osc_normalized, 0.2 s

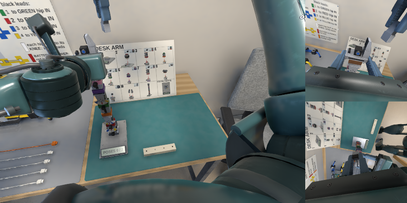R 498 -133 469, 1 0 -100, -100 -8 -1, 17. L 489 -63 374, 91 -32 -26, -32 -95 3, 57. Base. Head -30 45. Camera 100 -41 559, 61 -35 -71, -50 -87 0

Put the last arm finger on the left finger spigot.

[-0.003, 0.218, 0.257, 0.016, -0.005, -0.199, 1.00, 0.000, 0.000, 0.000, 0.000, 0.000, 0.000, 0.14, 0.000, 0.000, 0.000, 0.000, 0.000]
